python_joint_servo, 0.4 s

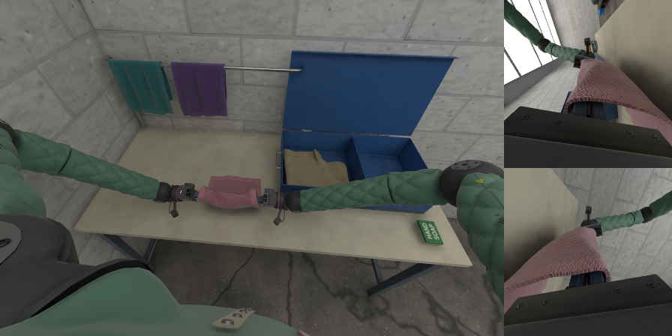R joints 72 14 -129 87 43 45 82, 572 221 120, -26 96 0, -43 -11 90, 7. L joints 65 69 -125 99 29 58 82, 535 358 120, 27 -96 0, 42 12 -90, 6. Torso joints 924. Base. Head 20 49. Camera 137 34 860, 61 22 -76, 34 -94 0
right.servo_j([1.259, 0.245, -2.246, 1.523, 0.755, 0.779, 1.435])
right.gripper.move(0.007)
left.servo_j([1.127, 1.213, -2.173, 1.730, 0.508, 1.013, 1.427])
left.gripper.move(0.006)
torso.move(0.924)
base.move(0.000, 0.000, 0.000)
head.move(0.351, 0.851)

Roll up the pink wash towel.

right.servo_j([1.251, 0.249, -2.250, 1.532, 0.754, 0.754, 1.709])
right.gripper.move(0.001)
left.servo_j([1.103, 1.212, -2.162, 1.729, 0.498, 0.998, 1.707])
left.gripper.move(0.001)
